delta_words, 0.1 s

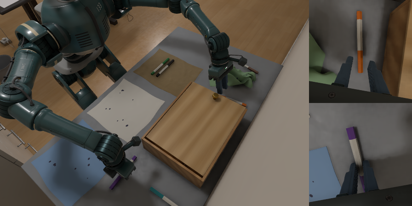R -158 725 233, 0 100 1, 82 1 -58, 12. L 249 687 569, 20 94 -29, -68 -8 -73, 30. Base. Camera 739, -5 80 59, 100 6 0

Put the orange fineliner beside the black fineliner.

R right 0 tipaway 0 close 3 L down 2 near 1 tipaway 0 B500500500
